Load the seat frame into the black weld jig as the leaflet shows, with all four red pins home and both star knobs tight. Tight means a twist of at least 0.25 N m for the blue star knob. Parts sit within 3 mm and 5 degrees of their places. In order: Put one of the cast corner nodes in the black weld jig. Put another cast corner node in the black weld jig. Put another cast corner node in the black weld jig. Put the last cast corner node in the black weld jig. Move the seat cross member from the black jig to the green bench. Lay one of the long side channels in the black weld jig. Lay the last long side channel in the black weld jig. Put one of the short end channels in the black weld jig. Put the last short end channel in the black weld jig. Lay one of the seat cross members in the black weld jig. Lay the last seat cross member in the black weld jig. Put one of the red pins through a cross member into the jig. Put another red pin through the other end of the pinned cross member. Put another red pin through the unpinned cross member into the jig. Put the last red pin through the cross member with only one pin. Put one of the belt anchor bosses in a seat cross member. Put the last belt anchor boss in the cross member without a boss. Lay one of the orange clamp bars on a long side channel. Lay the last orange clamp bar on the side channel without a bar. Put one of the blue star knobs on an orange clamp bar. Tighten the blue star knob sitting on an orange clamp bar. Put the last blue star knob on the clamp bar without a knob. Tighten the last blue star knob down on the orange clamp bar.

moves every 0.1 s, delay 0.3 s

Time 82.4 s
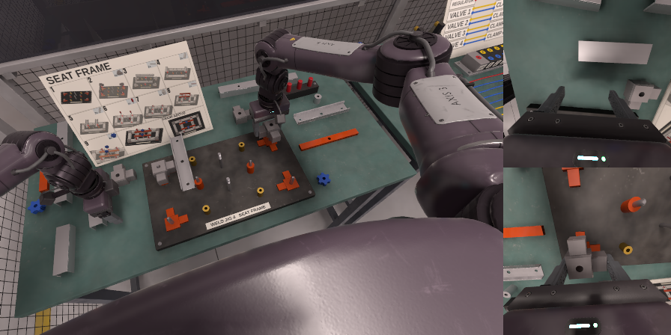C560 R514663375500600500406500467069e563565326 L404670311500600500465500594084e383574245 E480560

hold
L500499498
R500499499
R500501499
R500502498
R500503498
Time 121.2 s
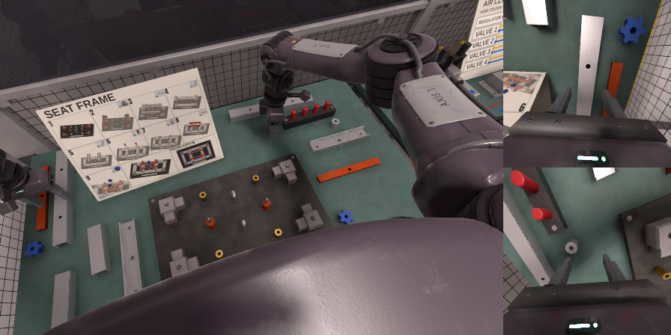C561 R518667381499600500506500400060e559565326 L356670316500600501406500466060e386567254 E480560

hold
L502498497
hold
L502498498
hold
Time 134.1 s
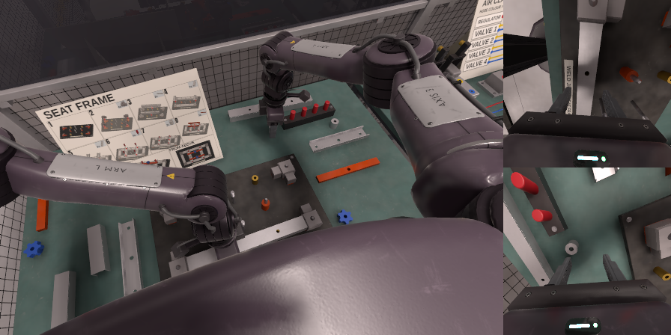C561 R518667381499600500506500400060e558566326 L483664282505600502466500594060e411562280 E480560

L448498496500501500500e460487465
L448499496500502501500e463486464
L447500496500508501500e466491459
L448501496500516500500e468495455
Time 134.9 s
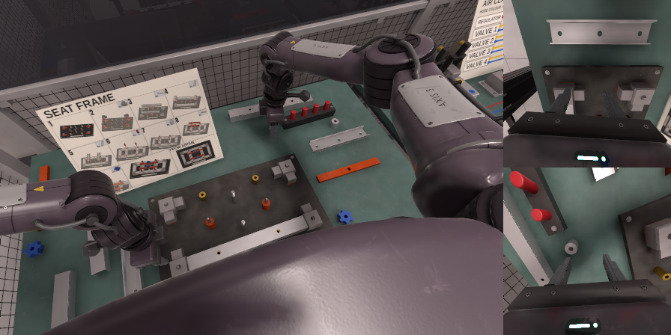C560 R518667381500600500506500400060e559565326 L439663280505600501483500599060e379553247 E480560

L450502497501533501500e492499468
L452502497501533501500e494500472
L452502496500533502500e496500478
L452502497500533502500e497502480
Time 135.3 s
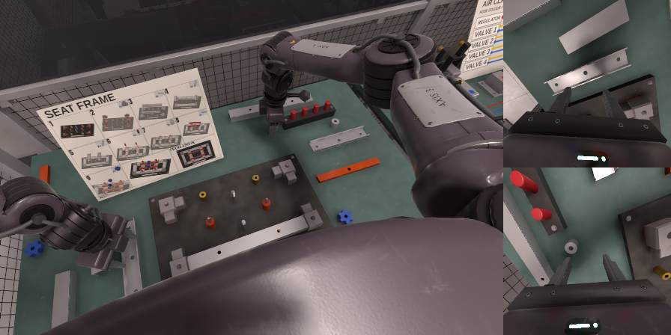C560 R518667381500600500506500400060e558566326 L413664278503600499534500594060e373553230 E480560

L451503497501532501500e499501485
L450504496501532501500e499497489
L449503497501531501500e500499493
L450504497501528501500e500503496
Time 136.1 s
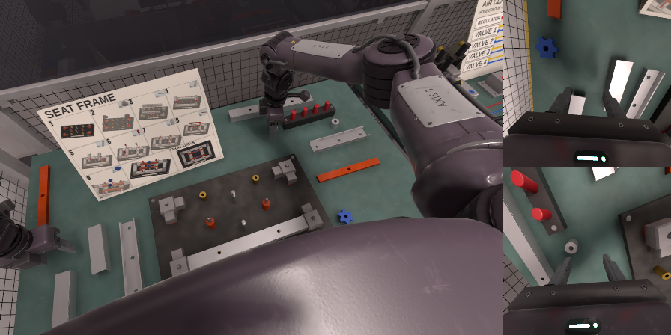C560 R518667381500600500506500400060e559566327 L372667276500600500594500535060e372553216 E480560

L491502499501504501500
hold
L501499499
hold
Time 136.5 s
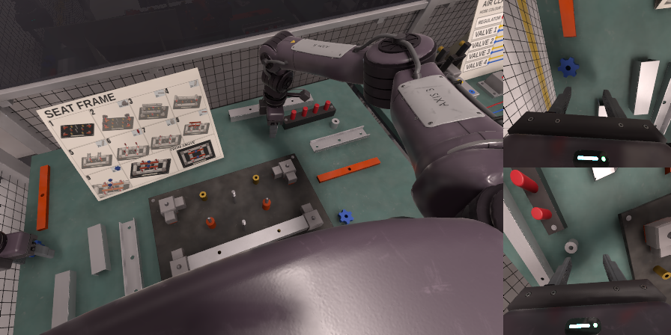C560 R518667381500600500506500400060e559566327 L360670276500600500598500519060e372554217 E480560

hold
hold
L501499500
hold
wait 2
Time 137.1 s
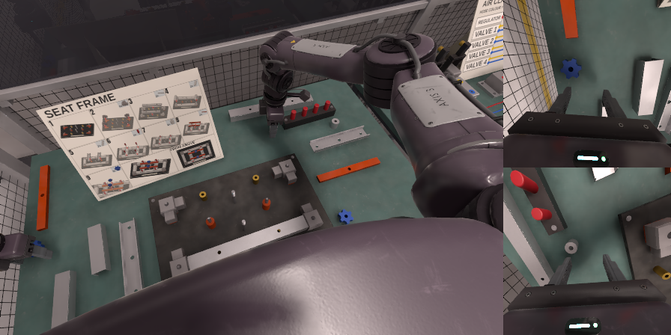C560 R518667381500600500506500400060e559566327 L360670276500600500598500519060e372554217 E480560

B502495503
B505484509
B509471516
B513460522
L505497503 B517451527
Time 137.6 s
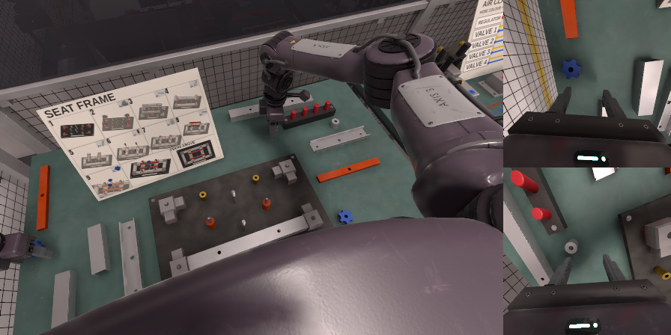C560 R519666382500600501506501400060e561566328 L361671276500600501598500519060e374554219 E480560

B519444530
B520442532
B519443532
B518447530
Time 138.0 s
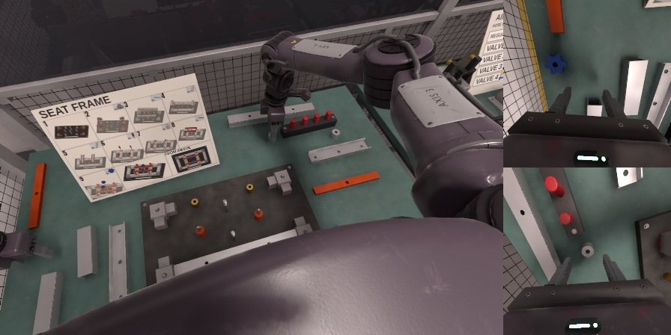C560 R519667382500600500506500400060e561566330 L361670277500600500598500519060e376554219 E480560

B516454526
B513463520
B508474514
B504487508
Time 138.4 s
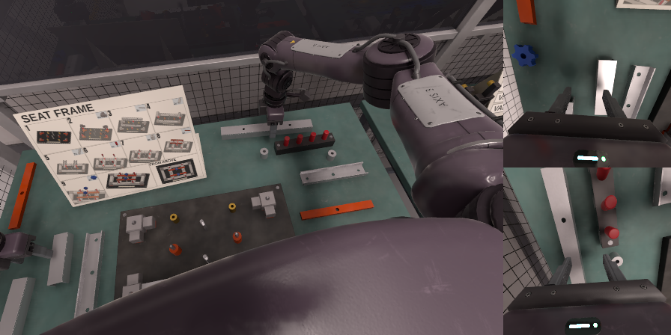C561 R518667381499600500506500400060e559566328 L360670276500600500598500519060e373554218 E480560

hold
hold
hold
hold
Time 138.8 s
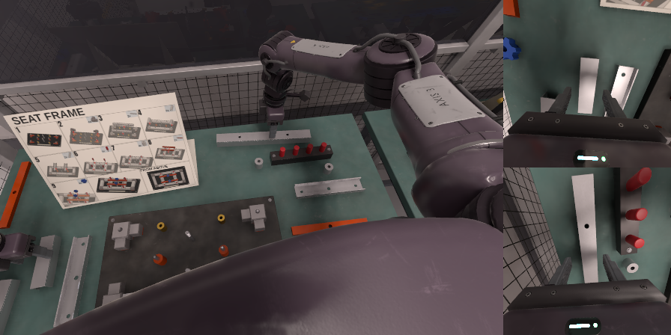C561 R517667380499600500506500400060e558565326 L359670275499600500598501519060e371554216 E480560

hold
hold
hold
hold
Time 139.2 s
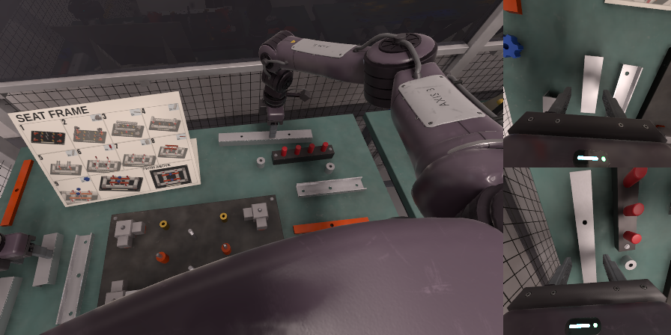C560 R518667381500600500506500400060e560566327 L360670276500600500598500519060e373554218 E480560

hold
hold
E510498
E535493
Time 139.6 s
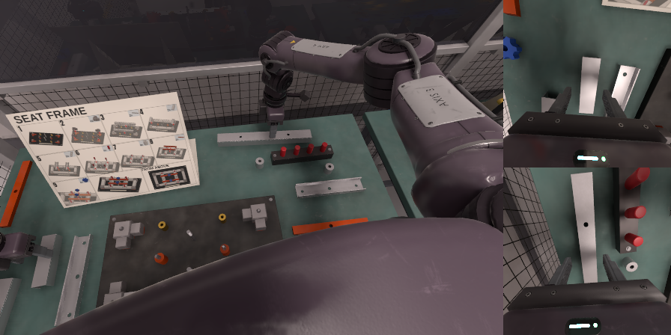C560 R518667381500600500506500400060e559566327 L360670276500600500598500519060e372554218 E480560

E563488
E581484
E576485
E551490
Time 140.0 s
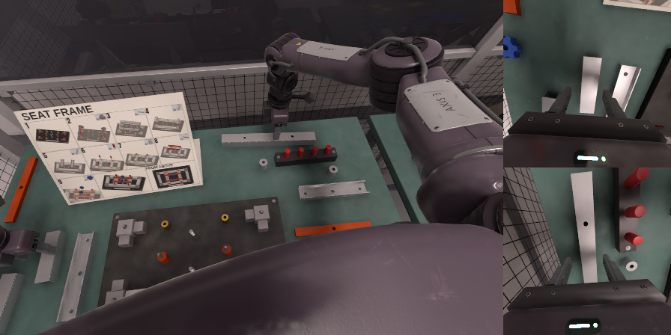C560 R530667379500600500498500400060e566566321 L364670287500600500599500511060e372554228 E485559

hold
hold
hold
hold
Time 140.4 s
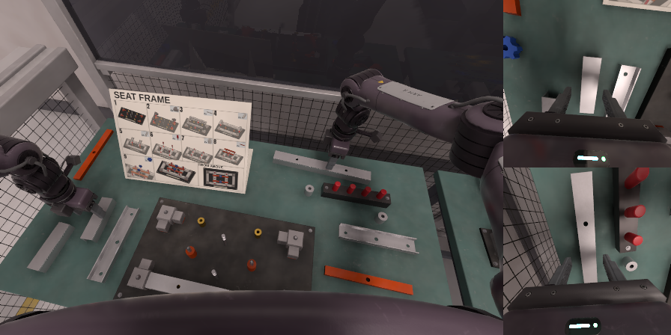C556 R573668363500600500468500405060e590567297 L387672324500600500598500481060e377555266 E502556

hold
hold
R501504497
R502510497
R502516496
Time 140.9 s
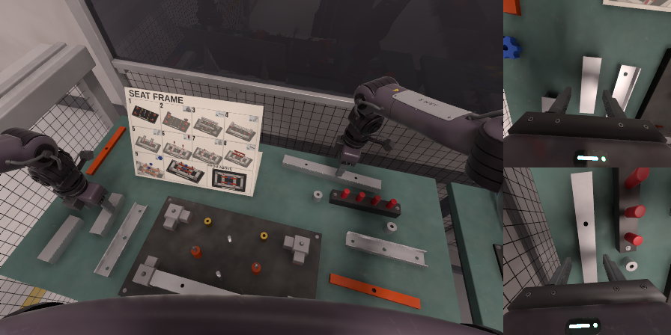C556 R574669362500600500467500405060e591567296 L388672325500600500598500480060e377555267 E503556

R501518497500500500500
R501520497
R501519498
R501515498
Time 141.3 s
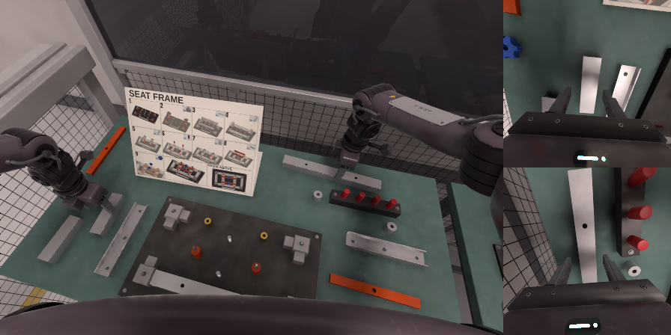C556 R575676361500600500467500405060e589571296 L388672325500600500598500480060e377555267 E503556

R501510499
R501505498
hold
hold
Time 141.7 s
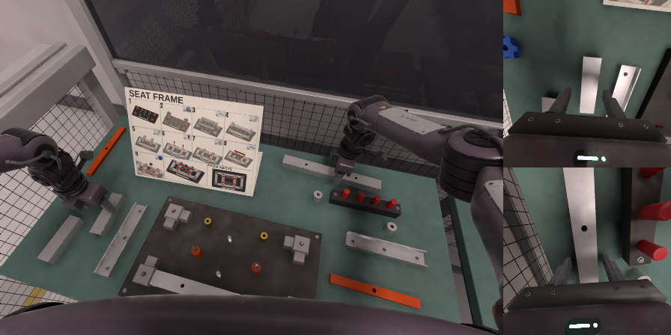C556 R575682361500600500467500405060e584575297 L388672325500600500598500480060e377555267 E503556

R501499498500500500460
R501499498500500500460
R500499497500500500460
hold
R501499498500500500460
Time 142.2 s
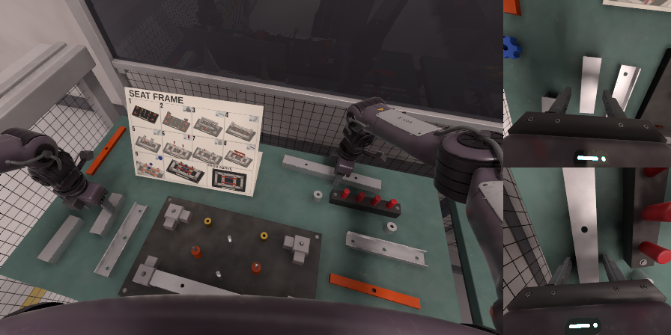C556 R575683361500600500467500405054e584575297 L388672325500600500598500480060e377555267 E503556

R501499498500500500464
hold
hold
R501497498
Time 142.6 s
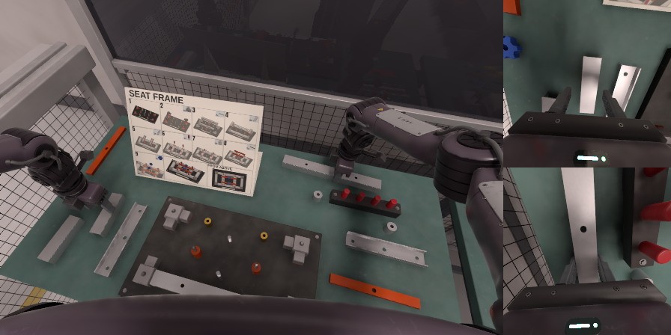C556 R575683361500600500467500405036e584575297 L388672325500600500598500480060e377555267 E503556

R501492498
R500487498
R500483497
R501480497
R501479498
R501483498
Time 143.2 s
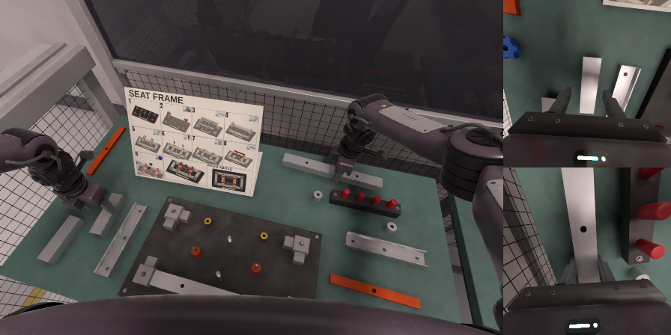C556 R575677361500600500467500405036e587573296 L388672325500600500598500480060e377555267 E503556

R501488499
R500492498
R500496498 L501499499
hold
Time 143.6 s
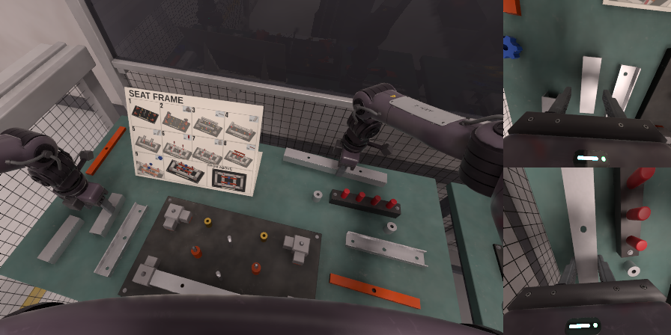C556 R575671361500600500467500405036e590569296 L388672325500600500598500480060e377555267 E503556

hold
hold
hold
R502499498
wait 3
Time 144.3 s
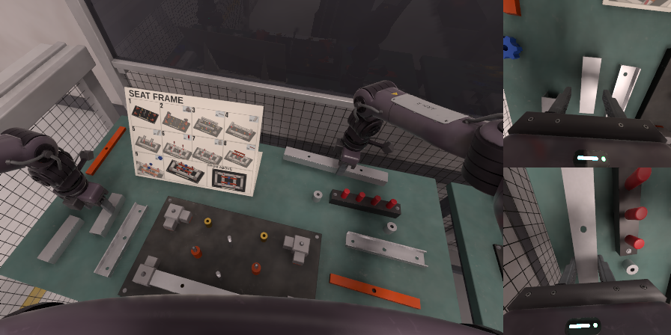C556 R575671361500600500467500405036e591569296 L388672325500600500598500480060e377555267 E503556

R501491498
R500484496
R498481490
R495484482
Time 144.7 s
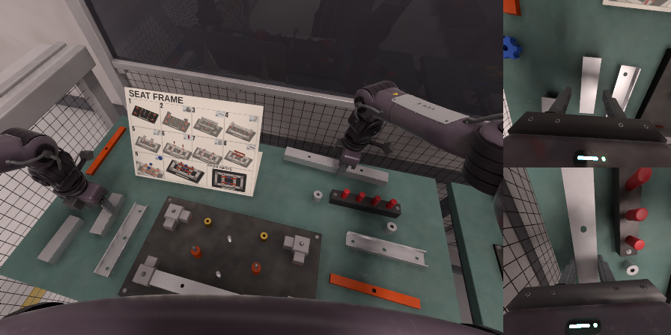C556 R575669361500600500467500405036e591568295 L388672325500600500598500480060e377555267 E503556

R492486474
R488487467500499501500e522492486
R483489461e520492487
R479492458e515497489
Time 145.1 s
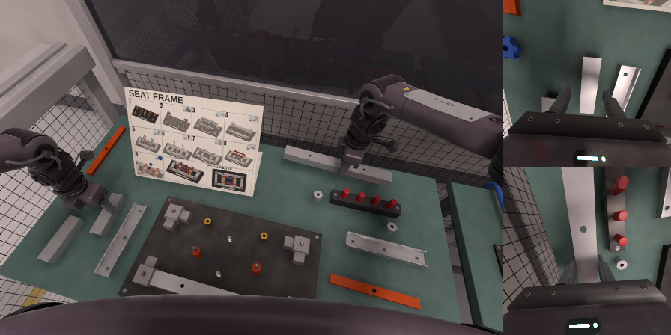C556 R573663354500600500467500405036e600565291 L388672325500600500598500480060e377555267 E503556

R476493459500499500500
R475494461
R472496462499499501500
R469497465499498501500
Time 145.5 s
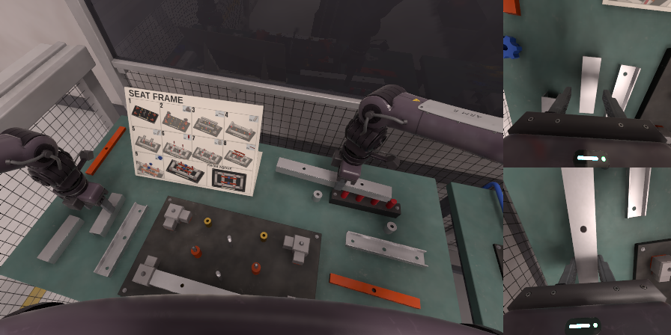C556 R562659336500600501469501405036e608562285 L388671325500600500598500480060e377555267 E503556

R468498469
R468499473e488499511
R465500476500499500500e481496517
R461499478e477498519
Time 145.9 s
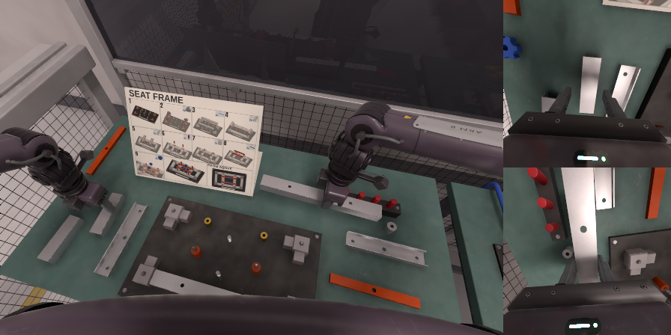C556 R549658321500600500470500405036e608564285 L388671326500600500598500480060e377555267 E503556

R459500479500499501500e471498521
R457501482500498501500e466499522
R456502487e464504520
R455503490e457501520
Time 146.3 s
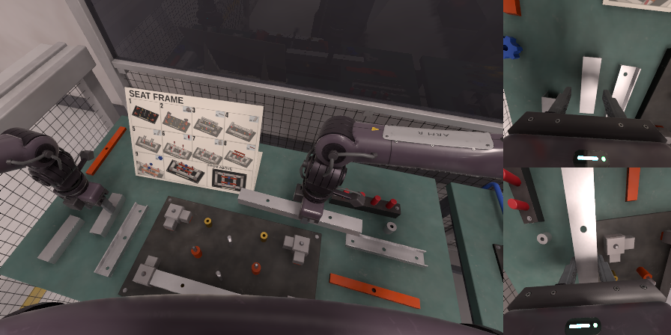C556 R533659313500600500471500404036e599563293 L388672326500600500598500480060e377556267 E503556

R453504493500499501500e453497519
R453504496
R458505497
R465506499501499501500
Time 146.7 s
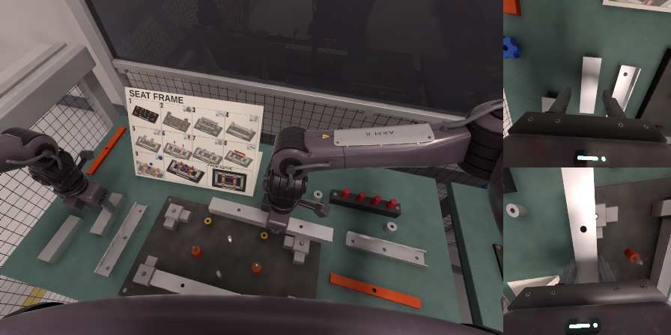C556 R513661309500600500473500404036e581563301 L388672326500600500598500480060e377555267 E503556

R476507500
R486507500
R494504499500500500500
hold
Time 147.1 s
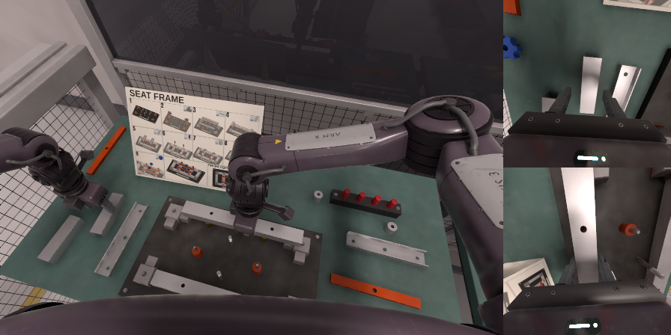C556 R497664309500600500474500403036e566567304 L389672325500600500598500480060e378555267 E503556

hold
hold
hold
hold
R501498500
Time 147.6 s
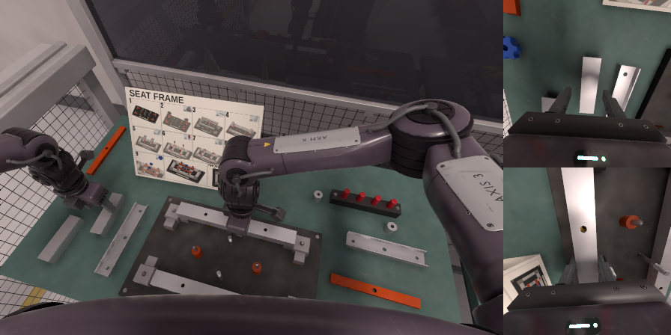C556 R496665309500600500474500403036e564568304 L389672326500600500598500480060e378555267 E503556

hold
R501499500
hold
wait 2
R501499498
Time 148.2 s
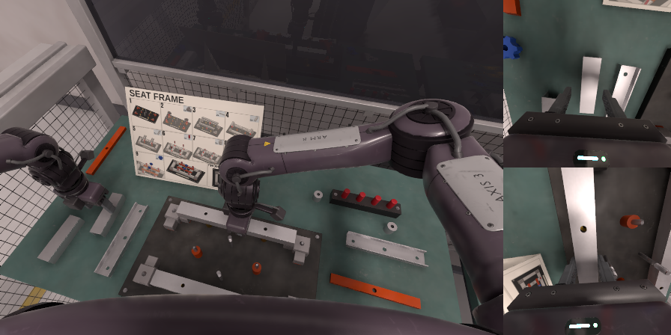C556 R496665309500600500474500403036e564568304 L389672326500600500598500480060e378555267 E503556

R500500497500499501500
R500502498
R501504499
R501504499
R501504498
R501504498
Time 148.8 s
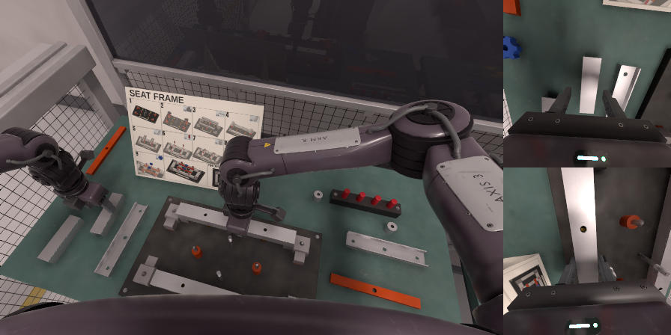C556 R495667309499600500475500403036e564568304 L389672326500600500598500480060e378555267 E503556

R501504499
R501503499
R500503499
R501504499
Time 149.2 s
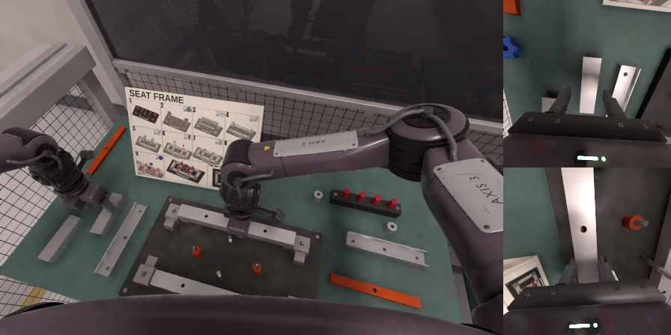C556 R496669309499600500475500403036e563570303 L389672326500600500598500480060e378555267 E503556

R501504499
R501504499
R501504498
R501504498
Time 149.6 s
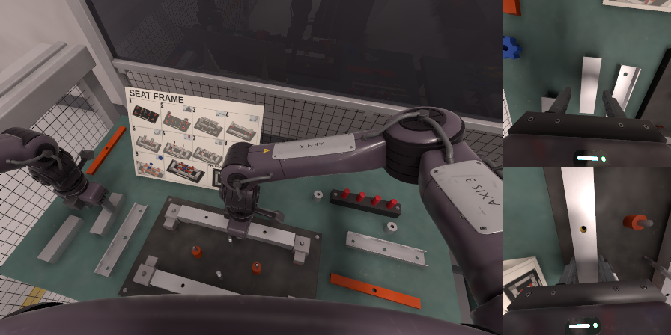C556 R495671309499600500475500403036e563571303 L389672326500600500598500480060e378555267 E503556

R501504499
R501504499
R501504499e496500500
R501504499e496500500
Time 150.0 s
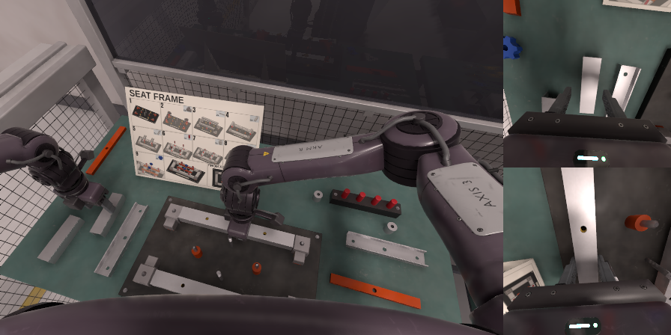C556 R495673309499600500475500403036e563572303 L389672325500600500598500480060e378555267 E503556

R501503499e495501500
hold
hold
R501499499500500500500
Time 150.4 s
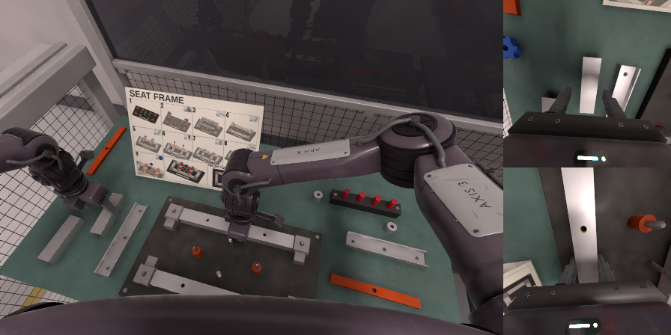C556 R496676309500600500475500403036e561573303 L389672326500600500598500480060e378556267 E503556

hold
hold
hold
R501499499500500500513 L503504498
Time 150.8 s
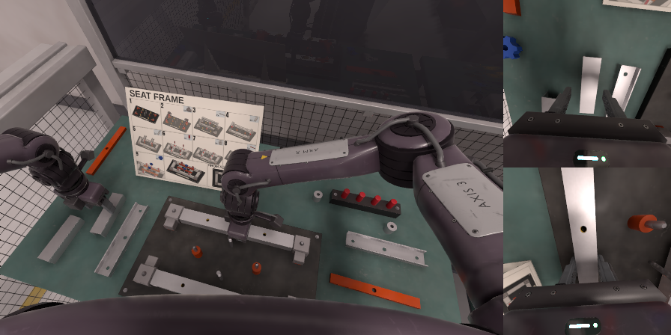C556 R495676309500600500475500403036e561573303 L389672326500600500598500480060e378556267 E503556

L504511497
L504517497
L503519499
R501500499 L501517498
L501512498
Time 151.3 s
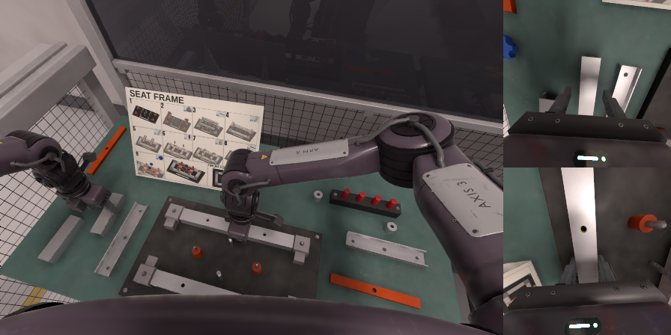C556 R495676309500600500475500403047e561573303 L389675325500600500598500480060e379557269 E503556

L501506499500500500500
L501501499
hold
L500498499500500500460
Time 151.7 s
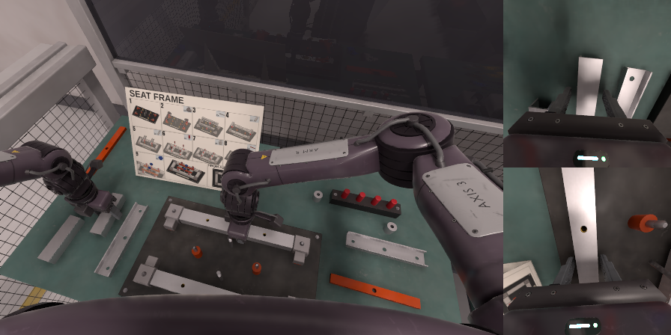C556 R495676309500600500475500403049e561573303 L390682325500600500598500480060e380560272 E503556

L501498499500500500460
L501499499500500500460
L501499499500500500460
L501499499500500500460
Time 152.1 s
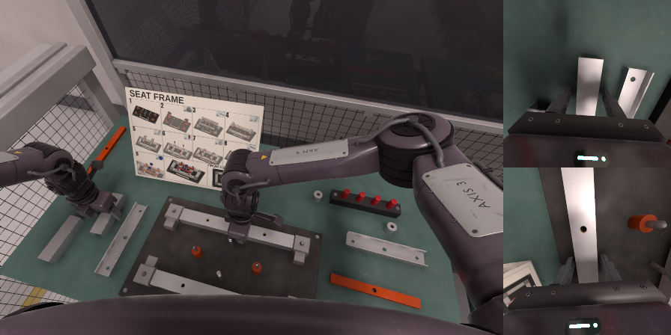C556 R495676309500600500475500403049e561573303 L390683325500600500598500480054e380560272 E503556

hold
R501498499 L501497499
R501492499 L501490499
R501484499500500500511 L502482498
R502479498 L506478497
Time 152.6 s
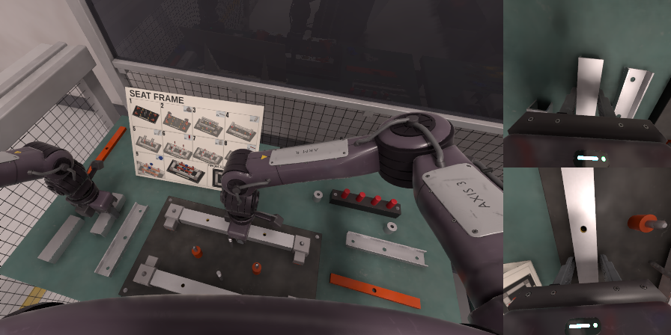C556 R495676309500600500475500403049e561573303 L390682325500600500598500480035e380560272 E503556

R504478498 L511478495
R512482499 L518478493
R521488500 L525479491
R533493501 L533480488500501501500
